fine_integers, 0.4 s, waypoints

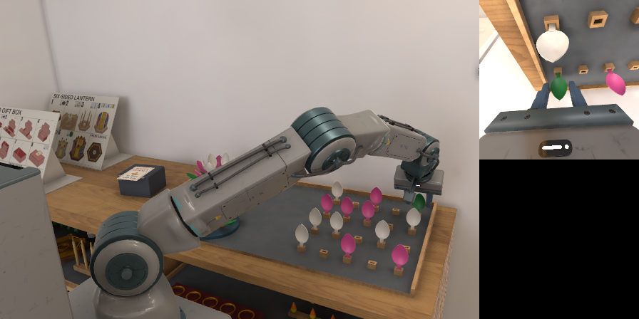R 750 -360 62, 54 2 -84, -4 100 0, 39. Base. Camera -364 -496 568, 80 50 -33, 51 -86 -5
74975,-35957,6232,-444,25685,163,3896,0,0,0

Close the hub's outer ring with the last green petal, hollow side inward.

75437,-35906,5531,-450,25528,131,3647,-2,0,-2
